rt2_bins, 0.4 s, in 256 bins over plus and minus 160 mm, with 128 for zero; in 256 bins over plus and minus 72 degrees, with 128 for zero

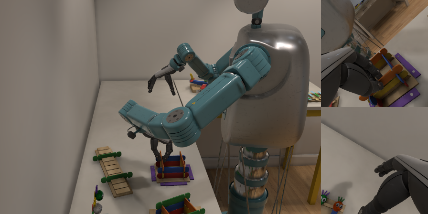R 456 -122 952, 0 0 -100, 100 0 0, 96, tips 15 -12 123, 21 106 124, 4 106 125. L 342 256 831, -6 -1 -100, 93 36 -6, 0, tips 15 -40 124, 24 -53 125, 6 -53 125. Base. Camera 56 1287 1508, 25 -88 -40, -96 -28 2

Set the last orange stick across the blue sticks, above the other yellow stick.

0 128 128 128 128 128 128 0 128 128 128 128 128 128 128 128 128 128 128 124 128 128 128 254 128 128 128 128 128 128 128 128 128 128 128 128
